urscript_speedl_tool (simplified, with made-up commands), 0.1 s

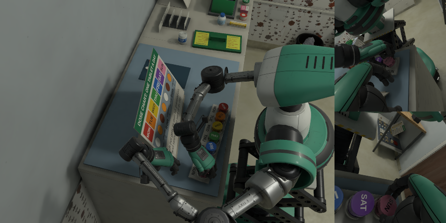R 171 1114 567, 0 100 -1, 73 -1 -68, 36, tips 15 21 124, 24 71 125, 6 71 125, -10 43 56, -22 42 51. L 13 1050 518, 1 100 -1, -96 1 -28, 50, tips 15 -14 124, 24 -79 125, 6 -79 125, -10 -40 66, -22 -39 59. Base. Camera 1172, 2 79 61, 100 -2 0

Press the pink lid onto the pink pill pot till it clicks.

right: speedl(in_tool([0.000, -0.002, -0.040, 0.00, 0.00, 0.00]), a=5)
right: rq_move(200)
right: set_thumb([-0.002, -0.032, 0.010])
right: set_index([0.004, 0.023, -0.002])
right: set_middle([-0.001, 0.015, 0.004])
right: set_ring([0.000, 0.000, 0.000])
right: set_little([0.000, 0.000, 0.000])
left: speedl(in_tool([0.000, 0.000, 0.000, 0.00, 0.00, 0.00]), a=5)
left: rq_move(122)
left: set_thumb([0.000, 0.000, 0.000])
left: set_index([0.000, 0.000, 0.000])
left: set_middle([0.000, 0.000, 0.000])
left: set_ring([0.000, 0.000, 0.000])
left: set_little([0.000, 0.000, 0.000])
set_base([0.000, 0.000, 0.00])
